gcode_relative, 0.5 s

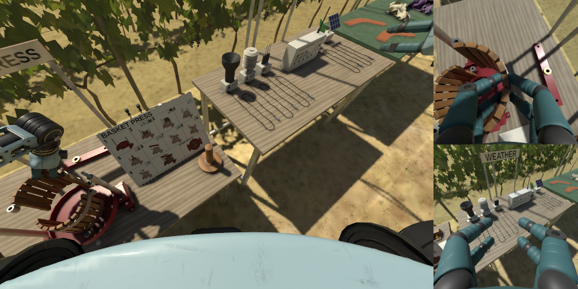R 520 -466 577, 88 0 -48, 0 -100 0, 40, tips 19 -28 131, 19 28 131, -19 28 131, -19 -28 131. L 358 561 252, -18 53 -83, 96 26 -4, 4, tips 19 9 131, 19 -11 131, -19 -10 131, -19 12 131. Base. Camera 121 -2 781, 52 -2 -86, -5 -100 0

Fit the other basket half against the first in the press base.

T2 G91 G1 X0.4 Y0.2 Z-26.0 A0.0 B0.0 C0.0 S0.0
